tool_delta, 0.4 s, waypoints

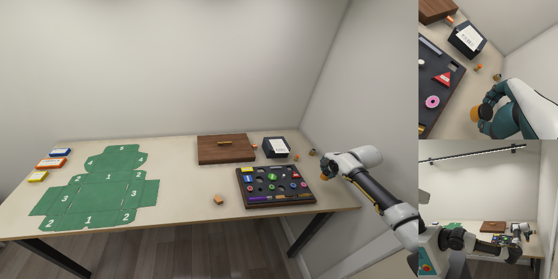R 521 594 494, 17 99 -1, 4 0 100, 28, tips 15 25 124, 23 69 125, 6 68 126, -10 42 56, -22 42 51. Base. Camera 706, 0 63 77, 100 0 0

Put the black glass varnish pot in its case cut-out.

R668505472493501456486t500513497i499494499m500494498r500500500l500500500 B500500500
